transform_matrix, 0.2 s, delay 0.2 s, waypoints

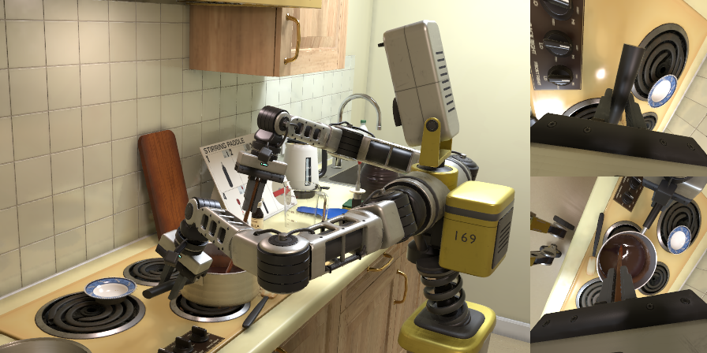R 408 184 240, 12 24 -96, 69 68 25, 9. L 466 404 93, 42 4 -91, 91 3 42, 23. Base. Camera -375 1341 673, 52 -81 -25, -83 -55 4
right matrix: -0.715 0.689 0.120 0.408 0.694 0.680 0.236 0.184 0.081 0.252 -0.964 0.240; gripper: 0.009
left matrix: -0.044 0.908 0.417 0.466 0.999 0.029 0.041 0.404 0.025 0.418 -0.908 0.093; gripper: 0.023
base: 0.000 0.000 0.000

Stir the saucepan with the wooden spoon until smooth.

right matrix: -0.716 0.687 0.123 0.398 0.693 0.679 0.242 0.152 0.083 0.258 -0.962 0.240; gripper: 0.000
left matrix: -0.051 0.907 0.418 0.465 0.998 0.038 0.039 0.402 0.020 0.419 -0.908 0.093; gripper: 0.017
